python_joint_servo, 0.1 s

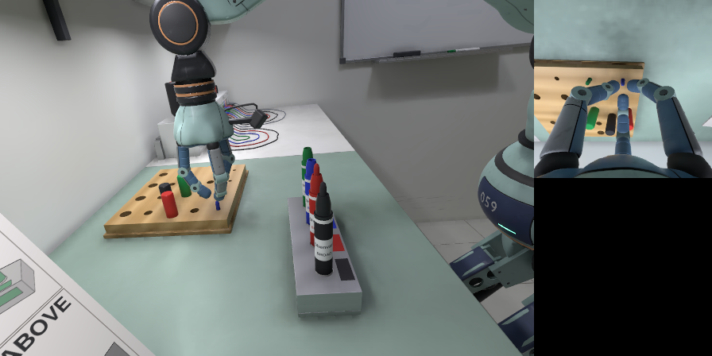R joints -8 42 66 -2 62 -52, 597 81 67, -1 0 -100, 50 86 -1, 14, tips 0 -14 147, 14 8 147, -13 8 147. Torso joints 202. Base. Camera 475 514 277, 6 -91 -41, -100 -3 -9
arm.servo_j([-0.133, 0.728, 1.152, -0.029, 1.090, -0.900])
arm.gripper.move(0.014)
arm.move_thumb(0.000, -0.014, 0.147)
arm.move_index(0.014, 0.008, 0.147)
arm.move_middle(-0.013, 0.008, 0.147)
torso.move(0.202)
base.move(0.000, 0.000, 0.000)

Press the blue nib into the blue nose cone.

arm.servo_j([-0.132, 0.750, 1.162, -0.029, 1.056, -0.901])
arm.gripper.move(0.005)
arm.move_thumb(0.000, -0.008, 0.147)
arm.move_index(0.009, 0.006, 0.147)
arm.move_middle(-0.008, 0.005, 0.147)
